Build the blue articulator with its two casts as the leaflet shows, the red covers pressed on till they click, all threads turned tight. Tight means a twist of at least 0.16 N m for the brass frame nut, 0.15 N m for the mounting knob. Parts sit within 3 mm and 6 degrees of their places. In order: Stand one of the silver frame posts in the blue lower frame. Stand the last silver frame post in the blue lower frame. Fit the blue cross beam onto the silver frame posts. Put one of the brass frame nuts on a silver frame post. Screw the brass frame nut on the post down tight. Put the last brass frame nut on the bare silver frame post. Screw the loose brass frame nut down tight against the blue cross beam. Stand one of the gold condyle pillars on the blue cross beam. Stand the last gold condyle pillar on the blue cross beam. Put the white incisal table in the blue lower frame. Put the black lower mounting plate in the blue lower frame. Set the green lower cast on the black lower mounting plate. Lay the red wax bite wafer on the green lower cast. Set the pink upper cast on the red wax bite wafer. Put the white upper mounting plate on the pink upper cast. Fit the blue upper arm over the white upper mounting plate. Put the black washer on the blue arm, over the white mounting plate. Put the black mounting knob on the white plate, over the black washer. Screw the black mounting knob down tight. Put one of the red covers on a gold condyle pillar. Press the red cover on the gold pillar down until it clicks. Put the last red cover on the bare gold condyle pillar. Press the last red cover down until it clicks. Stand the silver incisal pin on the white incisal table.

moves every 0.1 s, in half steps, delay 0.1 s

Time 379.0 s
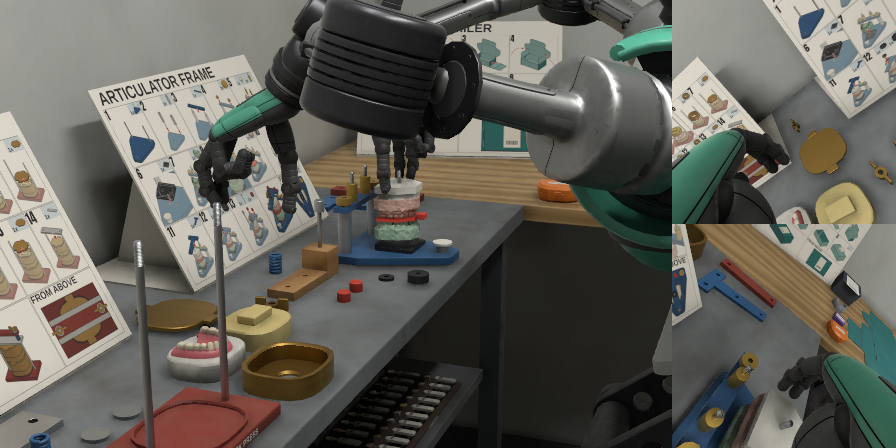C515 R521588639502600499539500592068t515505624i524588625m506588625r490541566l478539559e585522651 L476576556500600500592500461073t515497625i524409626m506409625r490460566l478461560e507526460

R500460500
R500478500
hold
hold
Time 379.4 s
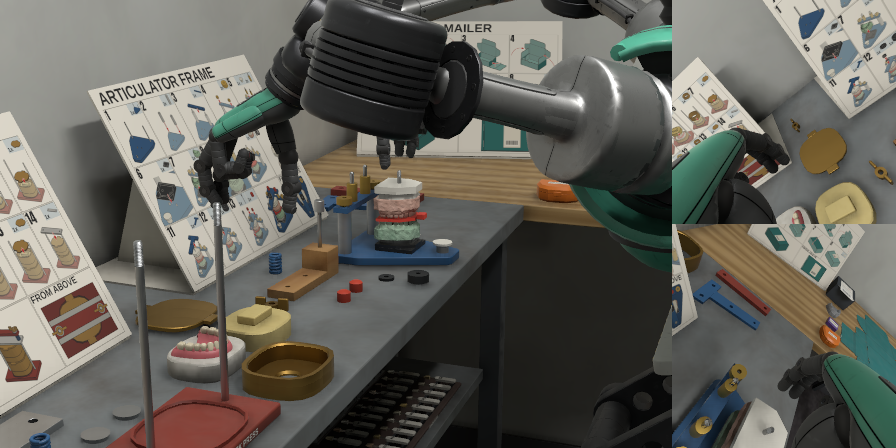C515 R521581639502600499539500592068t515505624i524588625m506588625r490541566l478539559e585520651 L476576556500600500592500461073t515497625i524409626m506409625r490460566l478461560e507526460

hold
Rt500498500i499503500m499495499
Rt500493501i497509501m499478491
Rt500487500i494514500m499459469
Rt500486499i494514498m500465458
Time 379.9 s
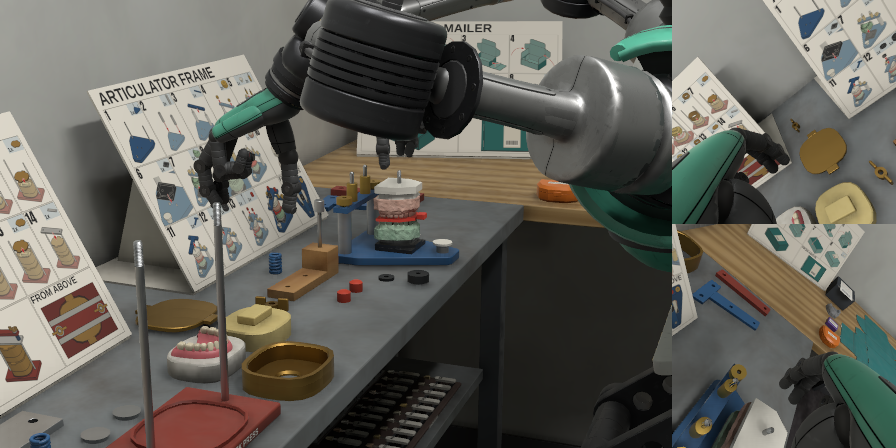C515 R521581639502600499539500592068t515501625i522595626m505574620r490541566l478539559e585520651 L476576556500600500592500461073t515497625i524409626m506409625r490460566l478461560e507526460

Rt500490498i494508498m501479461
hold
Rm501498491
Ri500501500
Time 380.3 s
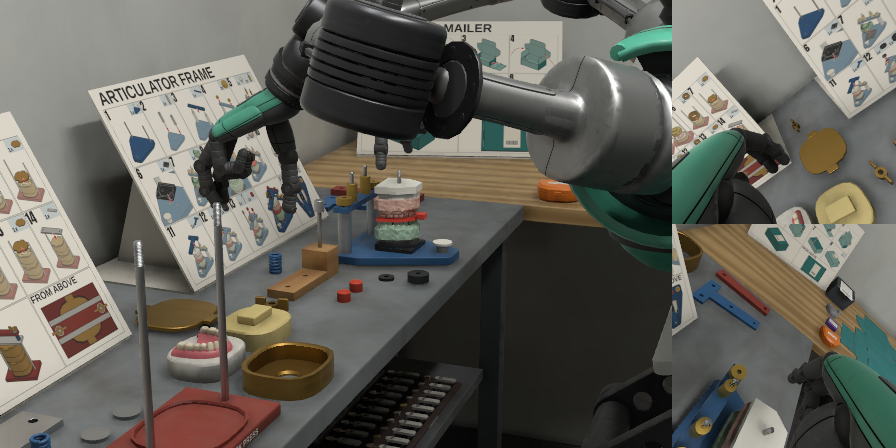C515 R521581639502600499539500592070t515488623i515604624m506544576r490541566l478539559e585520651 L476576556500600500592500461073t515497625i524409626m506409625r490460566l478461560e507526460

Rm500500499
hold
hold
hold
R498498524t500504501i500494501e506496501
